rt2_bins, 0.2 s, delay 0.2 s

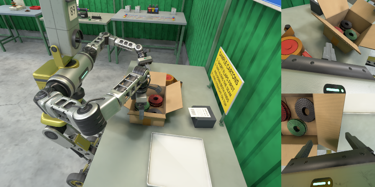R 429 -101 181, 1 0 -100, 25 -97 0, 108. L 444 328 138, 50 -69 -52, -81 -59 1, 0. Base. Camera 495 -676 753, -9 77 -63, 99 13 2

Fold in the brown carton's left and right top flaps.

0 128 128 120 128 128 128 5 131 122 127 128 126 129 255 128 128 128
